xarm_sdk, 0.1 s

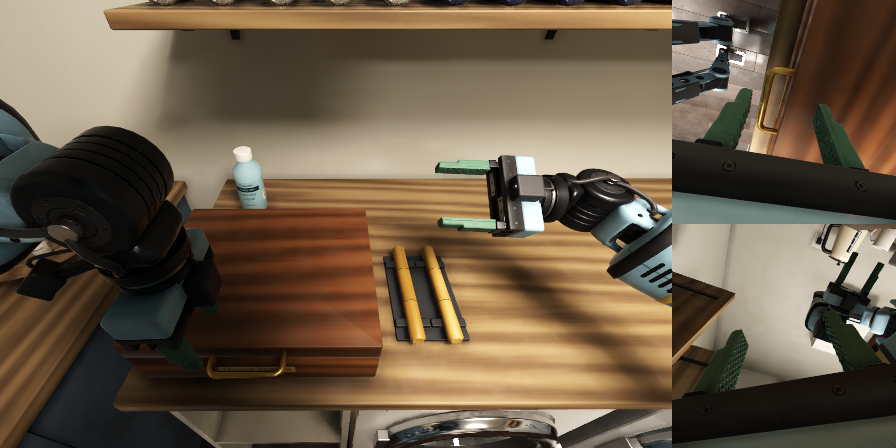R 488 -163 256, 4 100 3, -84 5 -54, 75. L 316 163 178, 0 0 -100, 100 3 0, 60. Base. Head 0 42. Camera 147 0 504, 74 0 -67, 0 -100 0
right.set_servo_cartesian([487.6, -162.5, 255.9, -87.3, 57.5, -0.1])
right.set_gripper_position(579)
left.set_servo_cartesian([315.9, 163.5, 177.6, 179.9, 0.3, 91.5])
left.set_gripper_position(462)
base.move(0.0, 0.0, 0.0)
head.move(0.0, 42.0)

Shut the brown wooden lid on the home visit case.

right.set_servo_cartesian([487.7, -162.2, 256.0, -87.4, 57.5, -0.2])
left.set_servo_cartesian([323.5, 183.1, 197.4, 180.1, 0.0, 91.5])
